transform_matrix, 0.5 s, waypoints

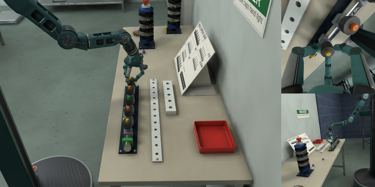R 562 -39 110, -21 5 -98, -95 24 21, 37, tips 0 -29 151, 23 13 151, -22 13 151. Base. Camera 143 -1209 895, 31 75 -58, 92 -40 -3
matrix: -0.247 -0.947 -0.205 0.562 -0.969 0.243 0.048 -0.039 0.004 0.211 -0.978 0.110; gripper: 0.037; thumb: 0.000 -0.029 0.151; index: 0.023 0.013 0.151; middle: -0.022 0.013 0.151
base: 0.000 0.000 0.000

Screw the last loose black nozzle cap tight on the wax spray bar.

matrix: -0.281 -0.938 -0.203 0.562 -0.960 0.275 0.057 -0.039 0.002 0.211 -0.978 0.107; gripper: 0.038; thumb: 0.000 -0.031 0.152; index: 0.021 0.012 0.152; middle: -0.024 0.014 0.153
